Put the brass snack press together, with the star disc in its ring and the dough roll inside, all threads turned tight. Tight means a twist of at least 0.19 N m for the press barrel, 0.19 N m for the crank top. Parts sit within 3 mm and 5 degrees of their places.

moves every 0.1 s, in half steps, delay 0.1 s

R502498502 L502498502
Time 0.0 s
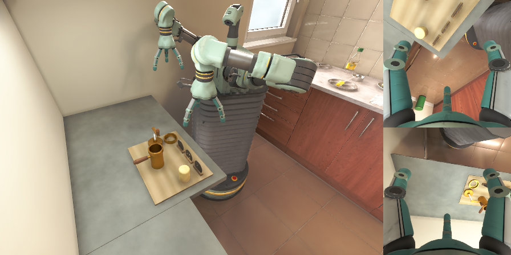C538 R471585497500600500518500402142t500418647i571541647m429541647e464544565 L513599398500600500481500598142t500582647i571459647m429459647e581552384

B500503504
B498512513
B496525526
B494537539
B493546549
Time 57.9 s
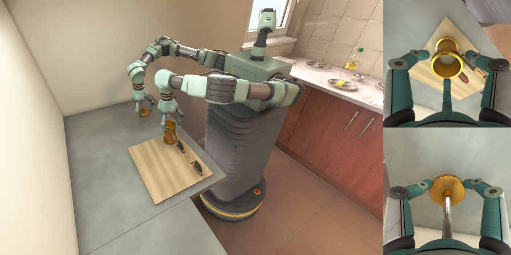C538 R432648478500600500406500466068t500459646i537522646m464521646e463571539 L476638435500600500595500533079t500548646i541477646m459476646e527566388

L504498500500356500500m499500500
L504498500500354500500
L504496500500354500500
L504498500500356500500
L504498498500356500500
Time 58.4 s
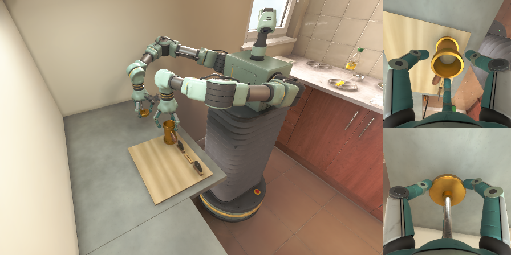C538 R432648478500600500406500466068t500459646i537522646m464521646e463570539 L476638435500600500517500599080t500548646i542476647m459476646e527569387

Ri456475475m544479476 L504498498500356500500e496524498
L502496498500354502500
L504498500500354500500
L504496500500356500500
L504498500500356500500e494526502
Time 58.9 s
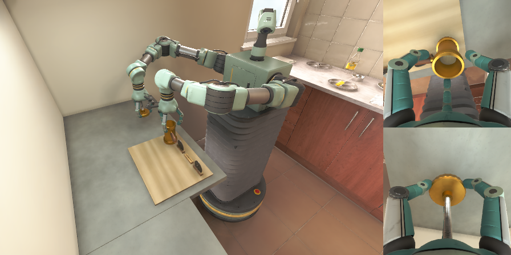C538 R432648478500600500406500466068t500459646i537521646m464521646e463571539 L476638435500600500415500553080t500548646i542476647m459476646e527574386

L504498500500356500500
L504498500500354500500
L504496498500354500500
L504498500500356500500e492534506
L502498500500356500500
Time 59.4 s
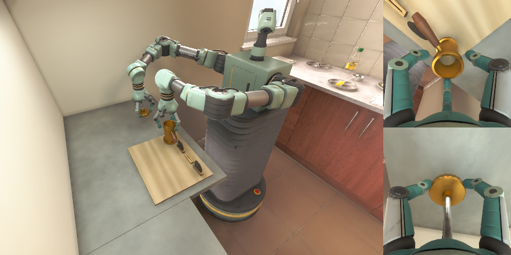C538 R432648478500600500406500466068t500459646i537521646m464521646e463571539 L476638435500600500409500460080t500548646i542476647m459476646e527578385

L502498500500356500500
L502496498500354500500
L504498500500356500500
L504498500500356500500
Re498502494 L504498500500356500500e496540508
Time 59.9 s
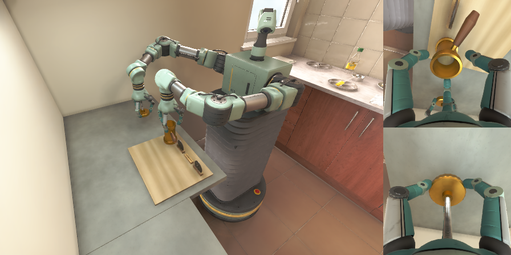C538 R432648478500600500406500466068t500459646i537521646m464521646e463571539 L476638435500600500503500400080t500548646i542476647m459476646e526586385

L504498500500354500500
L504498500500354500500
L504498500500356500500
L502496500500360500500
L502498498500376500500e498542514
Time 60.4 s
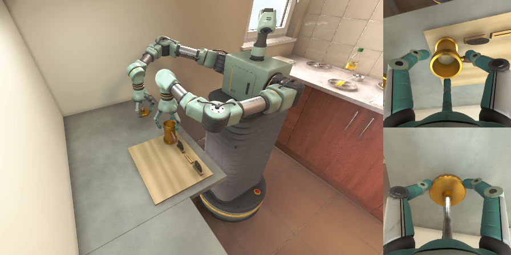C538 R432648478500600500406500466068t500459646i537521646m464521646e463571539 L476638435500600500589500455080t500548646i542476647m459476646e525593387

L502496498500400500500
L504498500500436500500
hold
Ri456477475m543478476
hold
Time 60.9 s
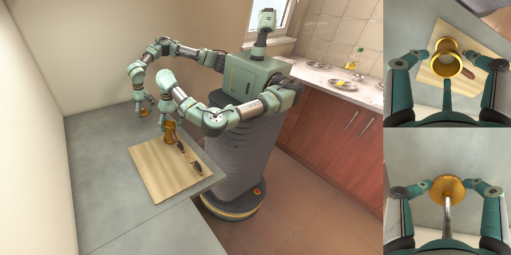C538 R432648478500600500406500466068t500459646i537521646m464521646e463570539 L476638435500600500600500500080t500548646i542476647m458476646e525600389

hold
L504498498t500496500i496502500m504502500
L504500498t500488500i489506500m511506500
Lt500488500
Lt500496499i495503499m505502499
L502506500t500488496i481511493m517509494
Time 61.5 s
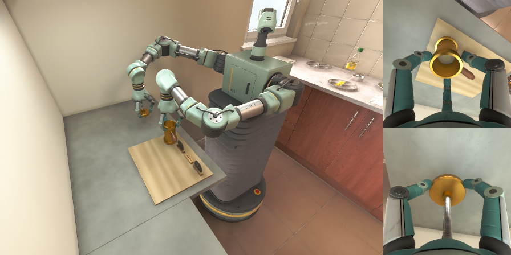C538 R432648478500600500406500466068t500459646i537522646m464521646e463570539 L476638435500600500600500500063t500539647i535480647m466481647e525601389

L502512500500504500500t500474490i465520483m532518484
L504512498500528500500t500467486i458524475m540523477
L504508498500558500500i459523476m539522478e502482490
L504508498500594500500i460525477e502470486
L504508498500618500500
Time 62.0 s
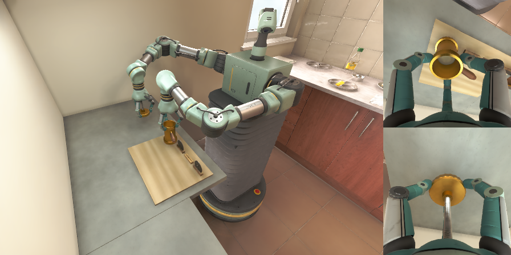C538 R432648478500600500406500466068t500459646i537522646m464521646e463570539 L476639435500600500598500480058t500536645i532479645m468483645e525598388

L504508498500634500500i461526477
L504508498500640500500
L504508498500642500500
L506508496500642500500
L506508496500642498500
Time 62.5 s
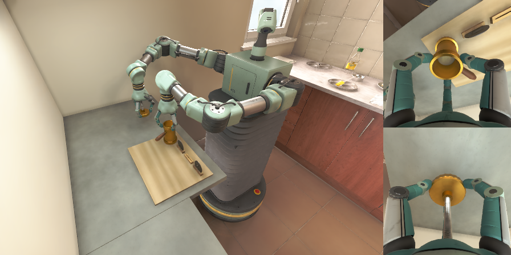C538 R432648478500600500406500466068t500459646i537522646m464521646e463571539 L476639435499600500538500407058t500536645i532480645m468482645e526590385

L506508496500642498500
L504508496500642500500i461527477m540520478
L506508496500642500500e500480500
L504508496500642500500e500480502
L504508496500642500500e500482502
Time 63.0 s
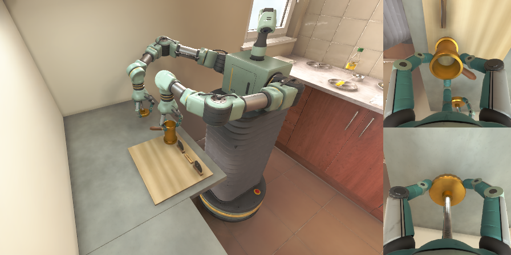C538 R432648478500600500406500466068t500459646i537522646m464521646e463570539 L476639435500600500447500415058t500536645i533480645m468482645e526584385

L504508494500642500500e500480502
L504508494500642500500e502482500
L502508494500642500500e500484504
L502508496500642500500i462528477
L500508496500642500500
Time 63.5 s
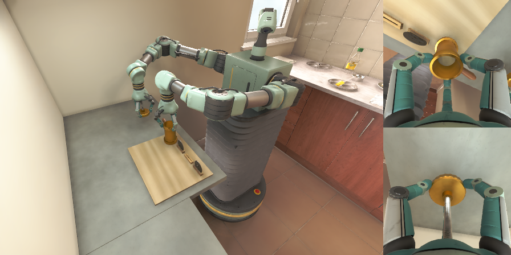C538 R432648478500600500406500466068t500459646i537522646m464521646e463571539 L476639435500600500400500503058t500536645i533480645m468482645e526579385

L500508496500642502500
L500508496500642502500
L500508498500642500500
L502508498500642500500
L500508498500642500500
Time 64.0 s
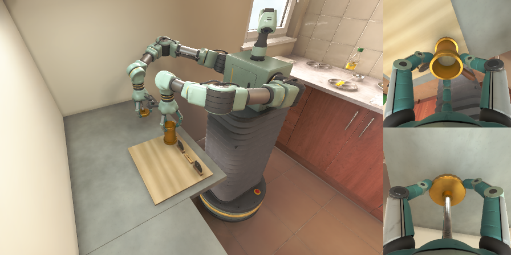C538 R432648478500600500406500466068t500459646i537522646m464521646e463571539 L476640435500600500452500588058t500536645i533481645m469481645e527573386

L500508500500642500500
L500510500500644500500e498498506
L502510500500644500500
L504512500500642500500
L504512502500630500500
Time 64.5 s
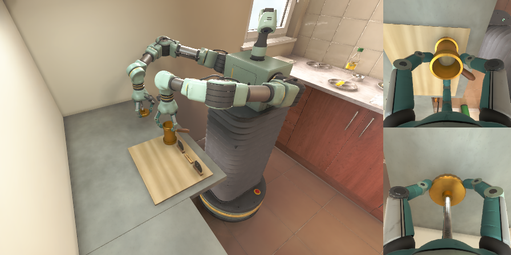C538 R432648478500600500406500466068t500459646i537522646m464521646e463571539 L476640434500600500552500585058t500536645i533481645m469481645e527570387

L504512502500614500500
L504514502500594500500
L504514504500576500500
L504514504500560498500
L506516504500548498500i460524477m539522478
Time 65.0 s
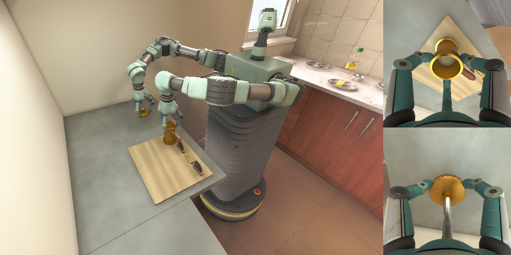C538 R432648478500600500406500466068t500459646i537522646m464521646e463571539 L476640434499600500597501522058t500536645i533480645m468482645e527567388

L506516500500536498500
L506516500500528500500
hold
hold
hold
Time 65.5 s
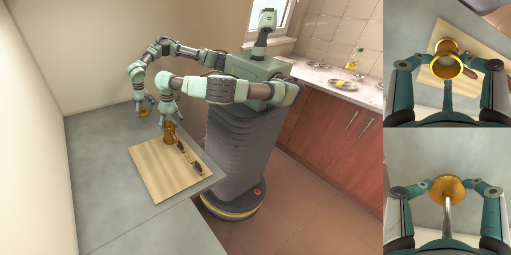C538 R432648478500600500406500466068t500459646i537522646m464521646e463571539 L476640435499600500600501497058t500536645i531478645m467484645e527566388

hold
L506510500t500484495i479514492m522511492
L506506500t500499500i499500500m501500500
L506502500t500501500i501500500m499500500
L506494498t500503500i502500500m499499500
L506476498t500503500i503499500m498499500
R506492498500498500500 L508456494500498500500t500509501i507498501m494495501
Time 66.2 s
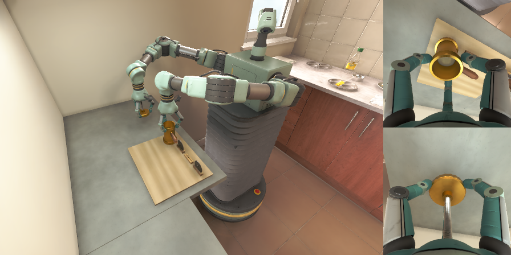C538 R432648478500600500406500466068t500459646i537522646m464521646e463570539 L476640435500600500600500495065t500539645i534476645m464482645e527566388

R518486489500492502500 L523438473500486500500t500509501i510498501m493494501
R533478473500486502500 L540434443500468500500t500508501i508499501m494494501
R556466448500476502500 L559446410500450500500
R574454424500466500500 L571464388502436500500i501500500e573486398
R589446411502460500500 L578480376502430500500e581498394
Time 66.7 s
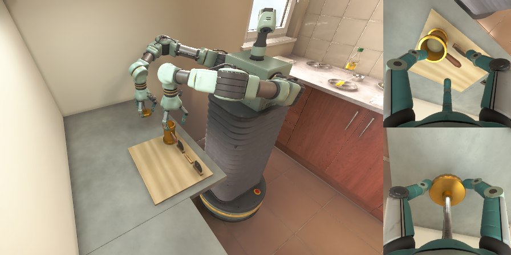C538 R438644473500600500409500458068t500459646i537522646m464521646e463569538 L482629424500600500599500515083t500549646i543475646m457476646e534559381

R597442405502456500500 L580488374500428500500e587506397
R599438403500454500500 L578490376500428500500e591500409
R601438405500454498500 L578490380500430498500e595500417
R601440403500454498500 L571490392500436500500e590504429
R601446405500454500500 L563492406500446498500
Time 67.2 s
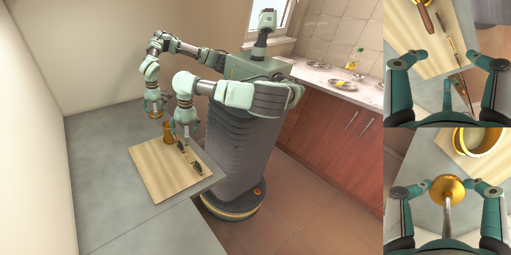C538 R460631450500600501431500428068t500459646i537522646m464521646e464558519 L500626395500600501574500567083t500550646i543475646m456476646e558558355

R593462411500456500500 L548494427498458500500
R580478424498462500500 L534496449498470498500
R554502450500476498500 L519496475
R529516475498488500500 L506496490
R510522492
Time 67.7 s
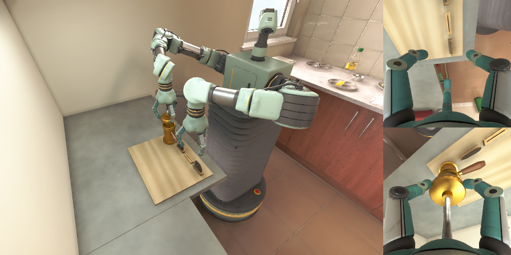C538 R475628435500600501450501413068t500459646i537522646m464521646e466555505 L507626384500600500558500581083t500550646i543475646m456476646e567559350

R502520500498498500500 L500498504500500500500
L502498504
R502504502
hold
hold
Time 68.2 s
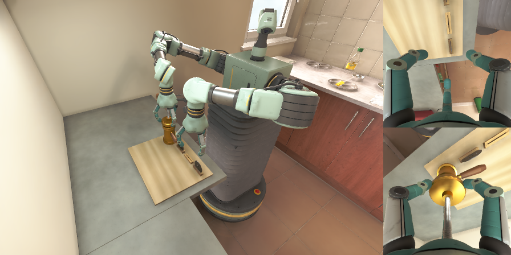C538 R476631435500600500451500413068t500459646i537522646m464521646e465557503 L507626385500600500558500581083t500550646i543475646m456476646e567559349

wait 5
R500496504 L500496504
hold
hold
hold
hold
R504502504498500504500
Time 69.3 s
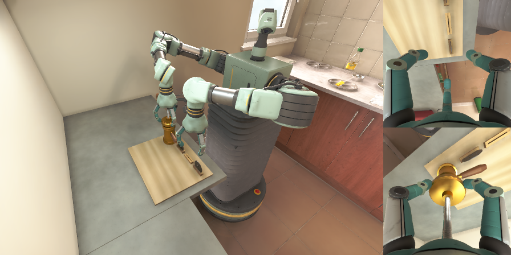C538 R475631435500600500451500413068t500459646i537522646m464521646e465557503 L507626385500600500558500581083t500550646i543475646m456476646e567559350

R504506506496500510500 L502498502
R506508506494500512500
R506506506494500510500
R504504504496500506500
R502504504
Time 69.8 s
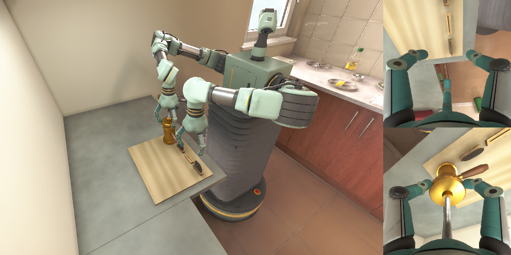C538 R476633435495600497451495413068t500459646i537522646m464521646e465557504 L507626385500600500558500581083t500550646i543475646m456476646e567559350

R500502500
R498500500
R496498498
R496498498500500498500
R498500498502500496500
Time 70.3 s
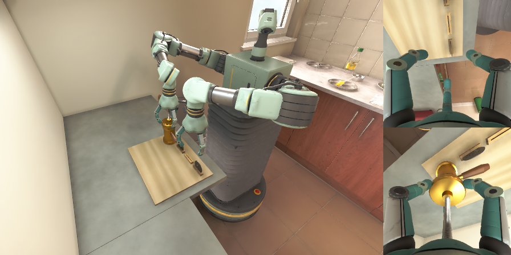C538 R475634435494600496451494413068t500459646i537522646m464521646e465558504 L507626385500600500558500581083t500550646i543475646m456476646e567559350

R498502500504500492500
R500504500506500492500
R500506502504500492500
R502504502
hold
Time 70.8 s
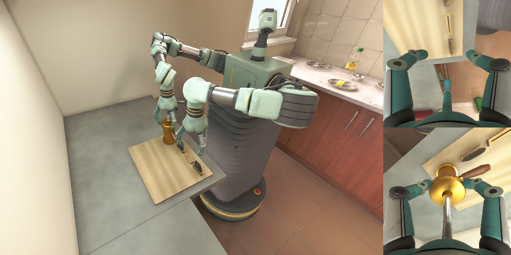C538 R475635435499600499451499413068t500459646i537522646m464521646e465559503 L507626385500600500558500581083t500550646i543475646m456476646e567559350

hold
hold
hold
R502502502500516500500
R502504502500538500500
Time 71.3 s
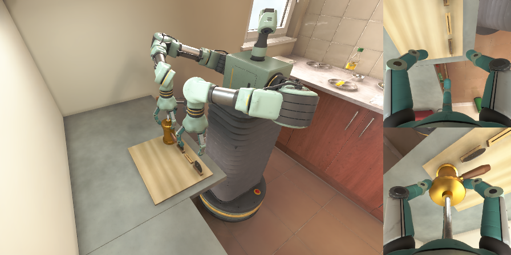C538 R475635435499600499451499413068t500459646i537522646m464521646e465559503 L507626385500600500558500581083t500550646i543475646m456476646e567559350

R504504502500578500500
R504506502500612500500
R504506502500636500500
R502506502500644500500
R502506502500646500500
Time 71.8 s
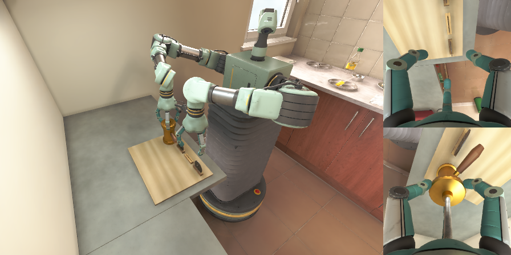C538 R475635435499600500407499463068t500459646i537521646m464521646e464562503 L507626385500600500558500581083t500550646i543475646m456476646e567559350

R502506502502646500500
R502506502502646500500
R502506502500646500500
R502506502500646500500
R502506502500648500500
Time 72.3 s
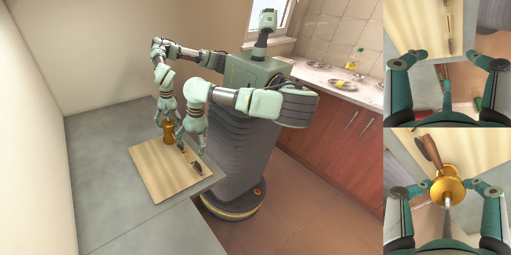C538 R475636435500600501417499556068t500459646i537521646m464521646e463564503 L507626385500600500558500581083t500550646i543475646m456476646e567559350

R502506502502648500500
R502506502502648500500
R502506502502646500500e492538500
R502506502500646500500
R502504502500646500500
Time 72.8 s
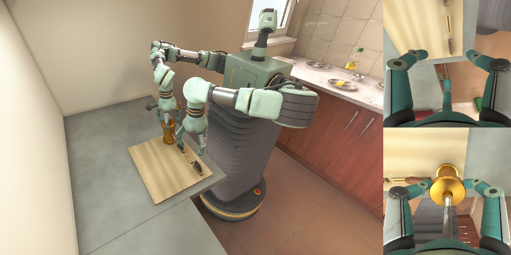C538 R475636434500600501510499599068t500459646i537521646m464521646e462569503 L507626385500600500558500581083t500550646i543475646m456476646e567559350

R504504502502646500500
R504506502502646498500i456477476m542478477
R502506502500648498500
R502506502500648500500
R504504502502646500500
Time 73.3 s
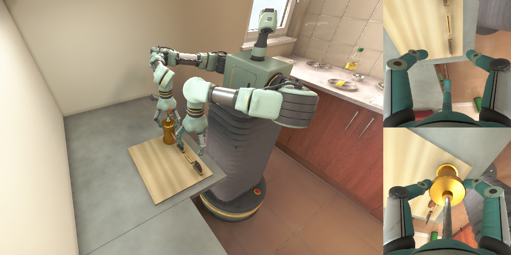C538 R475636435501600499596500528068t500459646i537521646m464521646e460577504 L507626385500600500558500581083t500550646i543475646m456476646e567559350

R504506502502646498500
R502506502500646498500
R502506502500646500500
R504504502500646500500
R504504502500646500500
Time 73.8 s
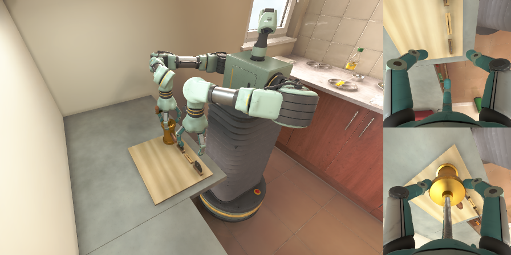C538 R475636435500600499570500429068t500459646i537521646m464521646e460584503 L507626385500600500558500581083t500550646i543475646m456476646e567559350

R504506502500644500500
R504506502500630500500
R504506502500614500500
R502504502500600500500e506566484
R502504502500594500500
